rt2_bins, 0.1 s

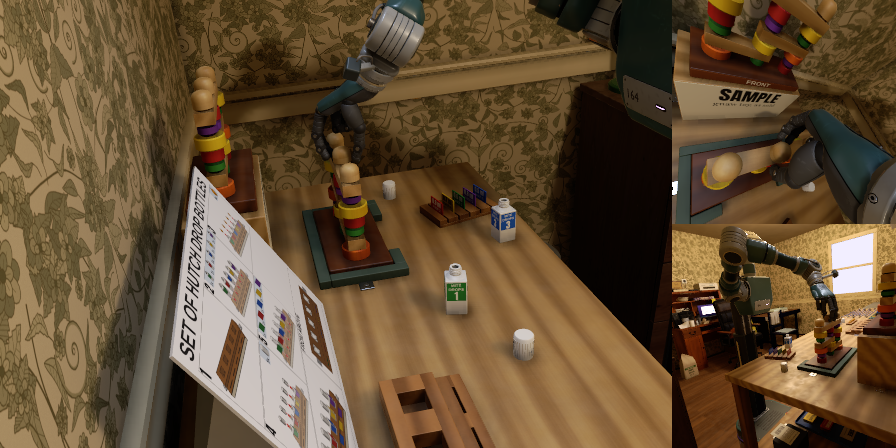R 587 -106 181, 2 1 -100, 76 -65 0, 40, tips 15 19 124, 24 74 125, 6 75 125, -10 41 63, -22 40 56. Base. Camera 712 920 572, -9 -89 -45, -98 15 -10

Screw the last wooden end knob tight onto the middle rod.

0 128 128 128 127 128 169 146 128 128 128 128 128 128 128 128 128 128 128 128 128 128 128 128 128 128
